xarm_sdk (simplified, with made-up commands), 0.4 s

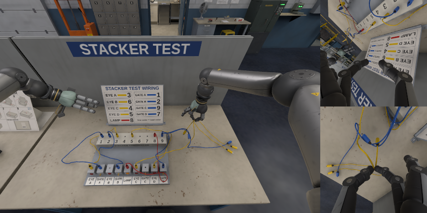R 630 -218 184, -1 2 -100, 67 75 1, 0, tips 0 -8 146, 23 78 145, 0 9 147, -23 88 141. L 615 365 314, 22 -72 -65, 61 62 -49, 23, tips 0 21 145, 23 -102 129, 0 -19 147, -23 -99 133. Base. Head 0 45. Camera 138 2 790, 70 0 -71, 0 -100 0
right.set_servo_cartesian([630.4, -217.6, 183.9, 179.6, -1.1, 138.3])
right.set_gripper_position(0)
right.move_thumb(0.0, -8.1, 146.0)
right.move_index(23.0, 77.7, 145.2)
right.move_middle(0.0, 9.4, 147.3)
right.move_ring(-23.0, 88.2, 140.6)
left.set_servo_cartesian([615.5, 364.8, 313.5, -143.2, 35.2, 159.0])
left.set_gripper_position(154)
left.move_thumb(0.0, 21.1, 144.8)
left.move_index(23.0, -102.4, 129.1)
left.move_middle(0.0, -19.4, 146.6)
left.move_ring(-23.0, -98.6, 132.7)
base.move(0.0, 0.0, 0.0)
head.move(0.0, 45.0)

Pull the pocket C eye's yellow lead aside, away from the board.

right.set_servo_cartesian([648.7, -209.5, 177.3, 179.3, -0.7, 137.6])
right.move_thumb(0.0, 16.1, 132.3)
right.move_index(23.0, 78.0, 144.8)
right.move_middle(0.0, -24.4, 126.6)
right.move_ring(-23.0, 88.4, 140.7)
left.set_servo_cartesian([615.3, 364.7, 313.8, -143.3, 35.2, 158.9])
left.set_gripper_position(155)
left.move_thumb(0.0, 21.0, 144.7)
left.move_index(23.0, -102.2, 129.4)
left.move_middle(0.0, -19.5, 146.6)
left.move_ring(-23.0, -102.0, 129.3)
base.move(0.1, 0.1, 0.0)
